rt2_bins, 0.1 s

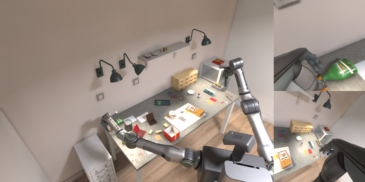R 712 39 1179, 0 0 -100, 100 0 0, 114, tips 18 -13 147, 25 124 148, 5 125 149, -15 125 145, -33 123 122. L 403 1027 734, 22 -16 -96, -58 -81 0, 36, tips 18 -29 147, 28 -82 149, 7 -82 149, -12 -48 78, -25 -46 71. Camera -691 344 2020, 76 27 -59, 29 -96 -6

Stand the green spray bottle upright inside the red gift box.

0 128 128 128 128 128 128 0 128 128 128 128 128 128 128 128 128 128 128 128 128 128 128 129 127 125 128 128 128 175 128 128 128 128 128 128 128 128 128 128 128 128 128 128 128
